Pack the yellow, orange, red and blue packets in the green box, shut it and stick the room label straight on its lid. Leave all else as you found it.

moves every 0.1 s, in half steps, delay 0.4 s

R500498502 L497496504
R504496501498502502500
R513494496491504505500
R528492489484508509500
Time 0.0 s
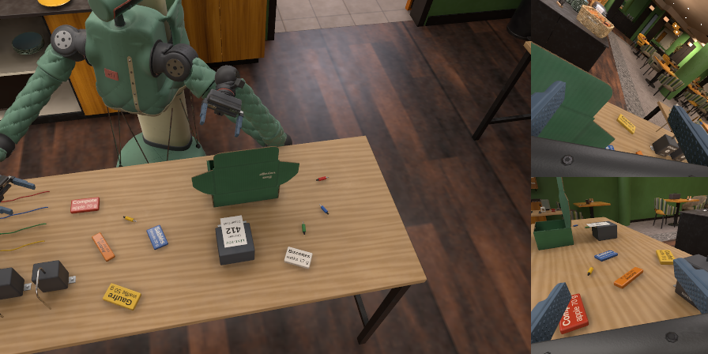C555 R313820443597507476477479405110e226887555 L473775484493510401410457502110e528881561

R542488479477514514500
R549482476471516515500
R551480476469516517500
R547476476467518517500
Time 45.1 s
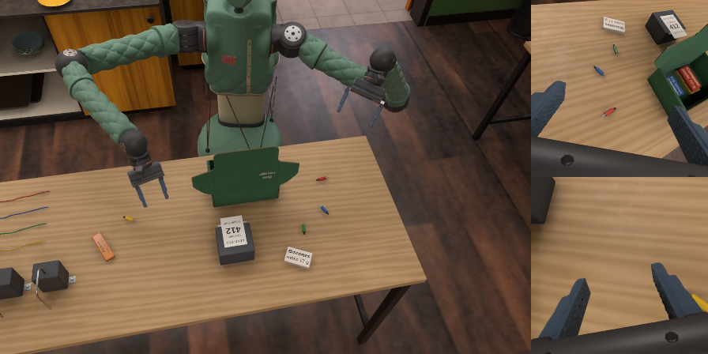C555 R415835450530577444412499452067e323797584 L586786510460566437411488544110e656849604

R410502444494492497500e520532469 L484476489518524479500e474432463
R412506446495492495500e526534464 L484482489518524477500e474436461
R416504447497492495500e531536463 L484480489516524476500e467434466
R438502461496496497500e530528465 L483480491516524478500e475428478
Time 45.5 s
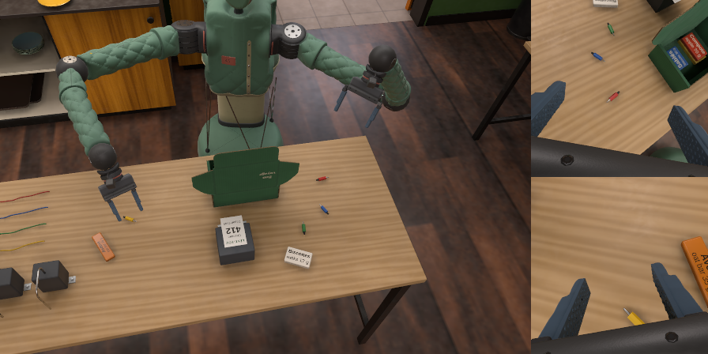C555 R395836437536575445416500445067e322804583 L582782507463581454418495557110e651835594

R463498478496498499500 L483478491516524480500e483410493
R481496493 L487482494513522482500e487404504
R492494499500500500500 L489482494513522482500e483406505
L491488494511518486500e482426501
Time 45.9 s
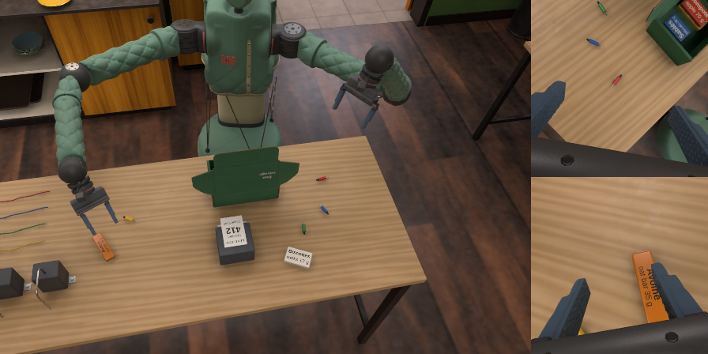C555 R376837425542573445420501440067e325809579 L579779504471591472429499571110e647820588

L493494495508514491500e482450497
L496498497503508496500e487476494
L500498500500502498500
hold
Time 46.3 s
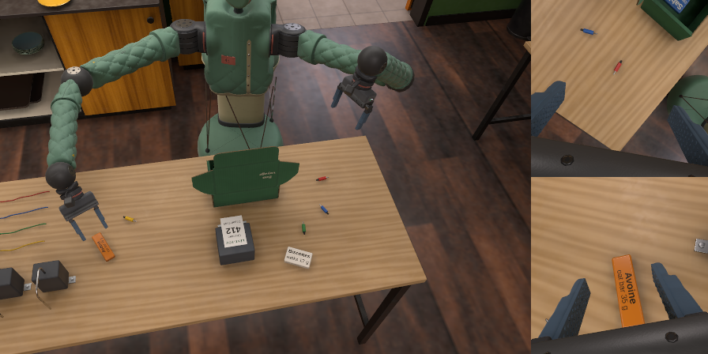C555 R371838422543572445421500439067e326811577 L576775502480597487443500582110e644800589

hold
L499496504
hold
R501496504 L499496504
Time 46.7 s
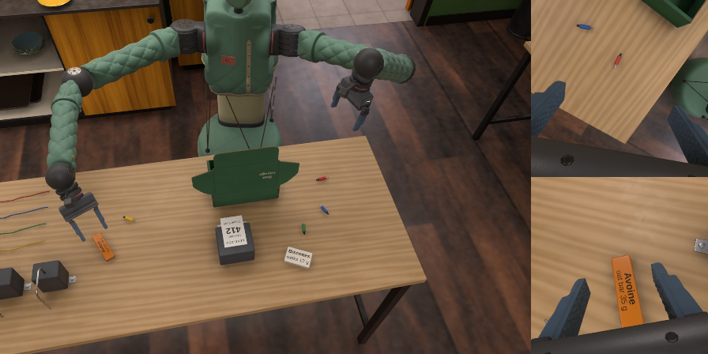C555 R371838421543572445421501439067e327811577 L575775501484598492448499585110e643793590

L499494506
R501494504
hold
hold
hold
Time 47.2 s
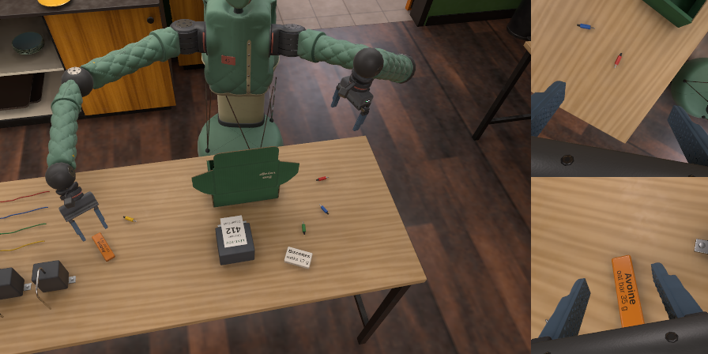C555 R371838421543572445421500439067e327811577 L575775501484598491448499585110e643793590

R504510499500500500496
R507526493500500500482
R510550488
R513564486
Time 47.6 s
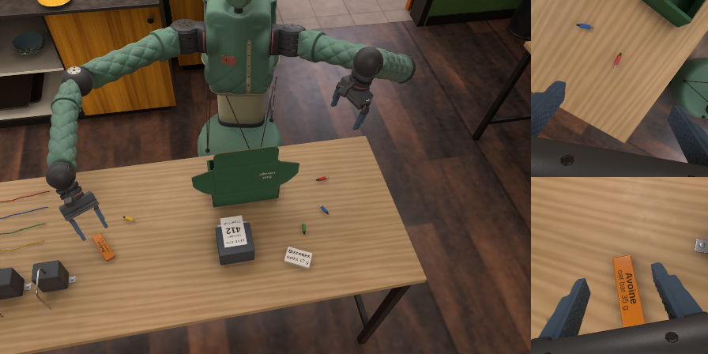C555 R371837422543572445421500439067e327811577 L575774501484598491448499585110e643793590

R512568488500500502500
R509554493
R505542497
R502530498
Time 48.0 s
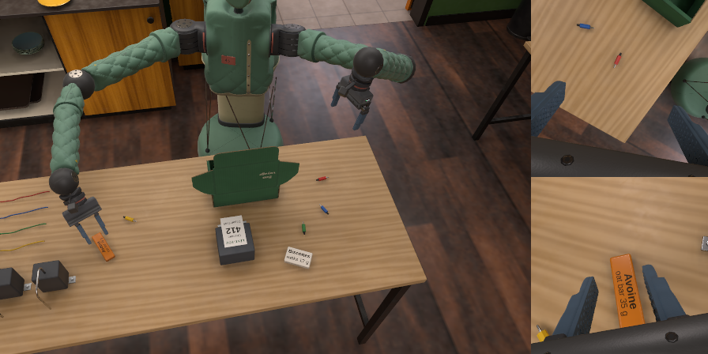C555 R373845419543572445421501439049e328813575 L575774501484598491448499585110e643793590

R502514500
R500502502
hold
R499496504498500500483
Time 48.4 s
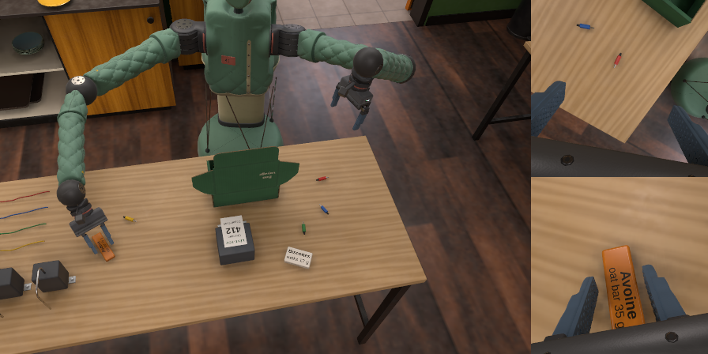C555 R374857417542572445421500439049e329819574 L575774501484598491448499585110e643793590

hold
R500496502500500500500
hold
hold
hold
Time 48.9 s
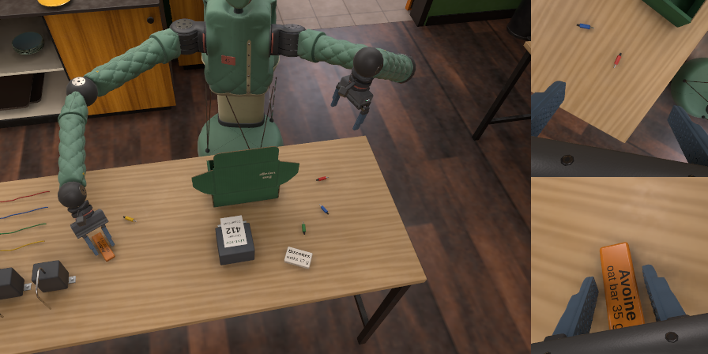C555 R374859417542572445421500439049e329820573 L575774501484598491448499585110e643793590

hold
hold
R501482504500500500497 L492504497497502504500e496496497
R507464507 L479516490495506507497e499488504
R521438518500502500500 L463534479491512515500e501492504
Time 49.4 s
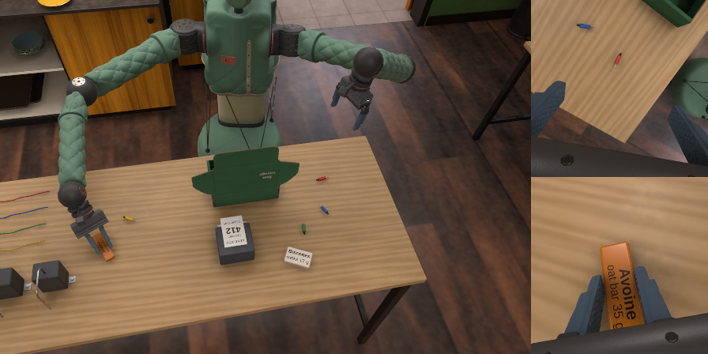C555 R374859417542572445421500439033e329820573 L575774501484598491448499585110e643793590

R537424533500504502500 L447550469490516521500e497510491
R559430549502506502500 L434558460490518525497
R575452557502506502500 L426562457487520526500
R584468565502506502500e491464517 L425564455489522527497
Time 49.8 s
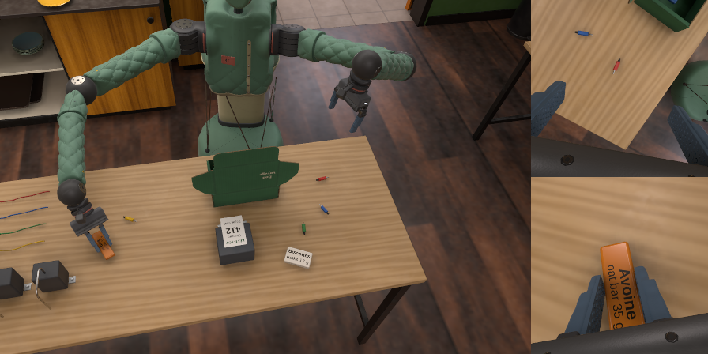C555 R375854418542572445421500439033e329819574 L572777499481598490451500587108e644791592

R584478569502506502500 L428558455490522525500
R587476574504508503500 L430556456492522525497
R583480575504508503500 L438550461492520523500
R585476575504506503500 L454538470495514517497
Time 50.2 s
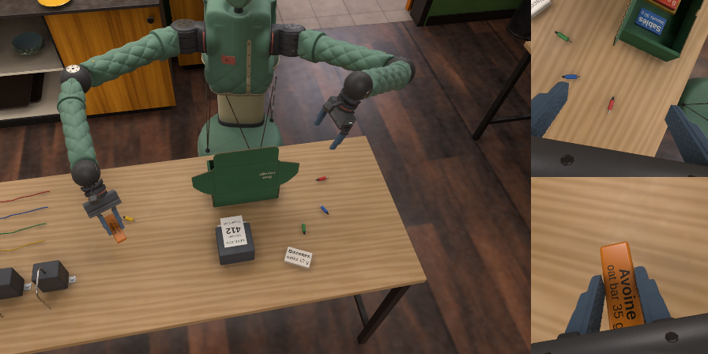C555 R388842428539573443418499442033e325810579 L558790490462592486463499593101e644797590

R582478577506506503500 L472522483496508511500
R582472577505506505500e517464493 L487506494497504506497
R580472577505506505500e519460493
R582474577506506503500 L500496502500500500497
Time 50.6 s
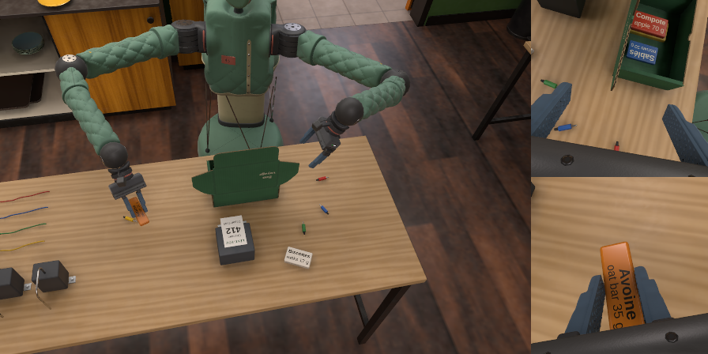C555 R406838444534575443415498447033e322802584 L544802481446583488478500598095e640807583

R583478575506506503500
R584480567506508503500 L500498502500500500497
R592482566506510503500e544464469
R593486559506510501500e551464464 L502498502500500500497
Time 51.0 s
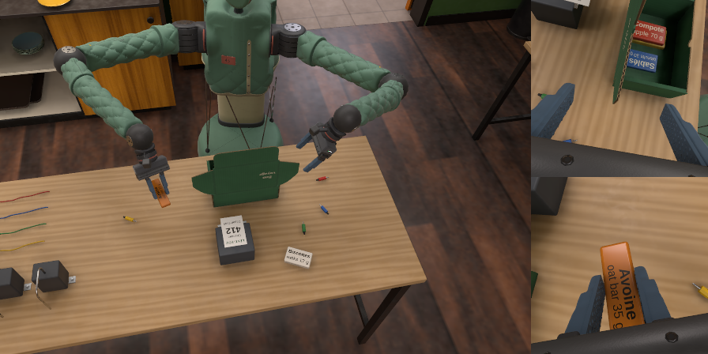C555 R424833460529577444413497451033e323793586 L541804479443581489481500598089e639810581

R600488554506510501500e562464458
R600494543506512501500e571470451 L500496502500500500497
R605500538504512501500e580472447
R604500532504512499500e584474445 L498496502500500500497
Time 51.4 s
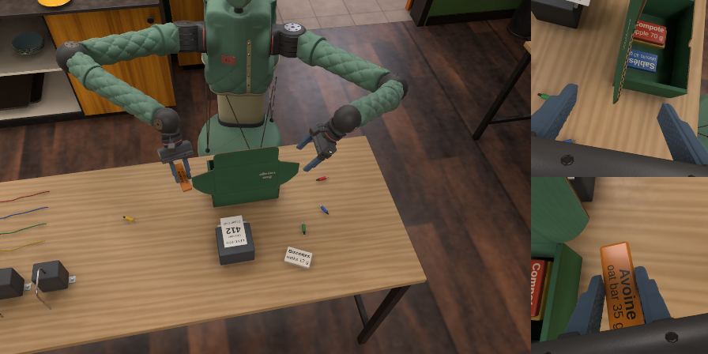C555 R442830474523580445410497457033e328786583 L541804479443581489481500598083e639810581

R606502532504512499500e591476444
R606502530504514499500e597478445 L497496504500500500497
R604504530504514499500e600482448
R602502530504512499500e599486452 L497496504498500500497
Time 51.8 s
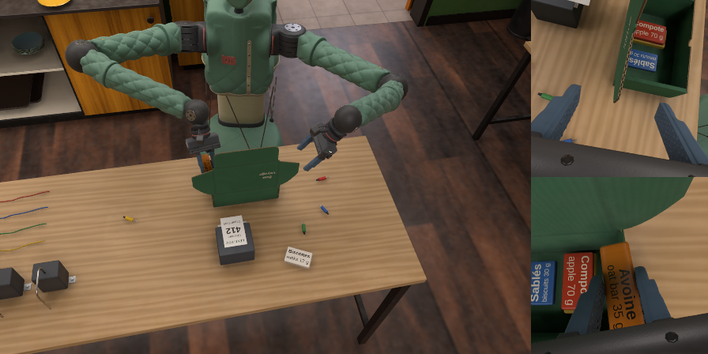C555 R464829483518582446406497465033e341777576 L542804479442581489481500598077e639810581

R591502528504512499500e592490459
R569500522502510498500 L495496503500500500497
R542500513
R517498507500502500500 L496496501500500500497
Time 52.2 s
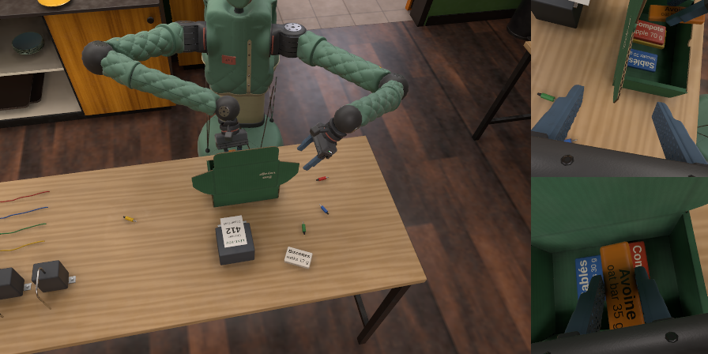C555 R487831489513584447403499475033e360771566 L542804479442581489481500598071e639810581

hold
L500496502500500500497
L499496504
L499496504500500500497
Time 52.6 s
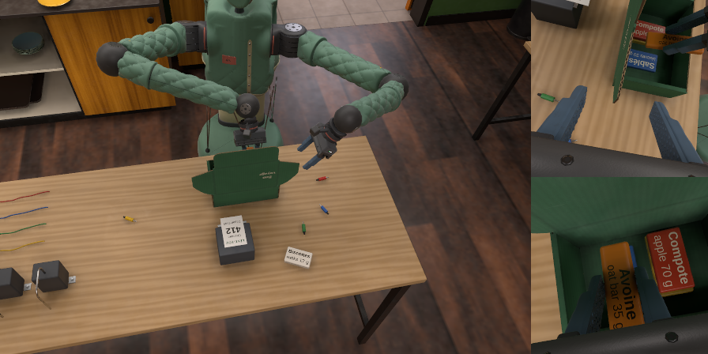C555 R500831492510585448402500480033e374767561 L542804479442581489481500598065e639810580

hold
L498496502500500500497
R496498501
L498498502500500500497
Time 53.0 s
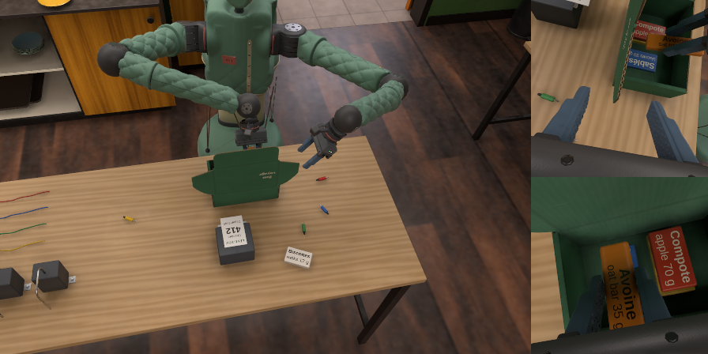C555 R500831493510585448402500481033e375767561 L542804479442581489481500598059e639810581

hold
L497496504498500500497
hold
L497496504500500500497
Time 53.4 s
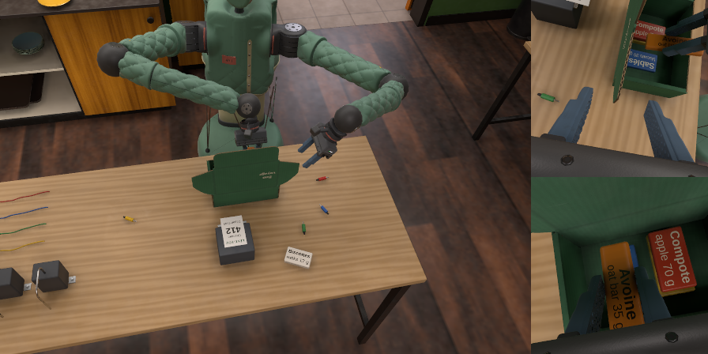C555 R500831492510585448402500481033e375767561 L542804479442581489481500598053e639810581

R498496502
L498496502500500500497
L498496502
L498496502500500500497
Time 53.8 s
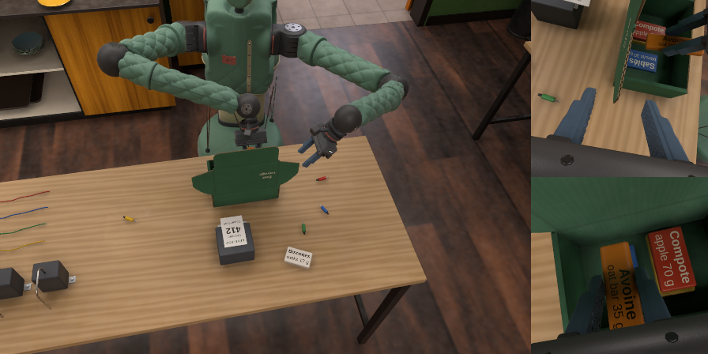C555 R500831492510585448402500481033e375767561 L542804479442581488481500598047e639810581

hold
R498502500 L497496504500500498497
R499512496
R502528490 L498496502
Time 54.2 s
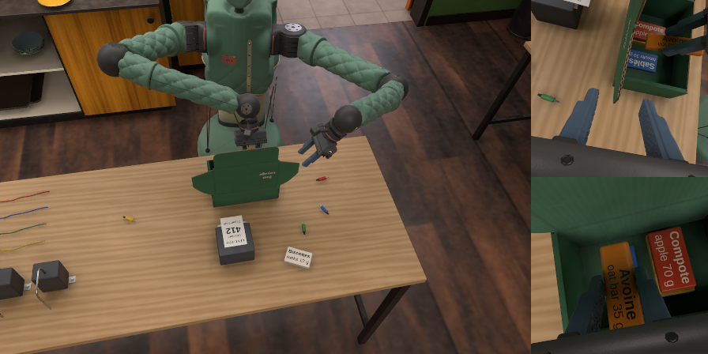C555 R500831492510585448402500481033e375767561 L542804479442581489481500598041e639810581

R503548482
R504560478
R502564476e521542473
R502558478e520538477 L497496504500500500497
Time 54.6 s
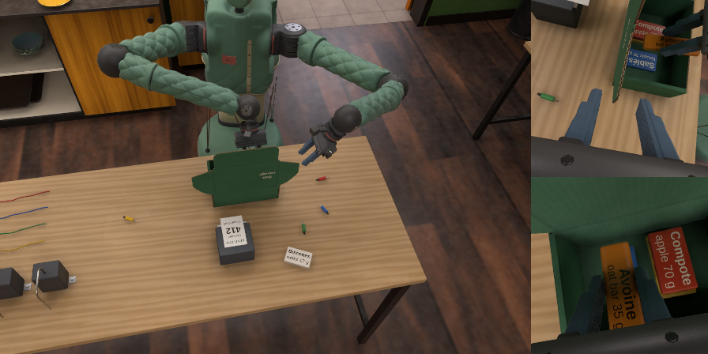C555 R500834491510585448402500481033e375768560 L542804479443581489481500598038e639810581

R503546484e518534479 L497496504500500500497e495500495
R502532490e515530482
R501522492
R499516496500500500513
